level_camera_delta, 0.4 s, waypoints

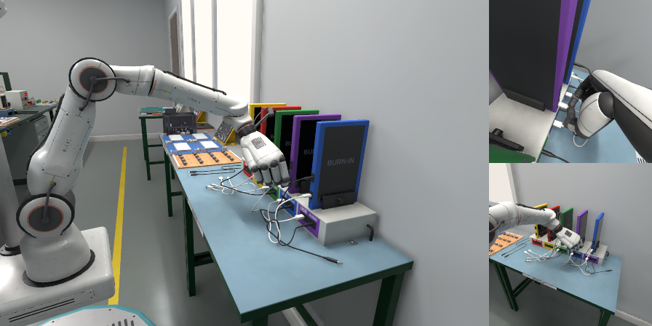R 125 343 837, 34 93 15, 35 2 -94, 0, tips 24 58 154, 26 76 156, 9 64 90, -14 61 80, -32 59 73. Base. Camera 452, 1 30 95, 100 -2 0

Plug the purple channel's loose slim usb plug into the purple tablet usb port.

R511496507499497499500t504523485i505475484m500500500r500500500l500500500 B501500500
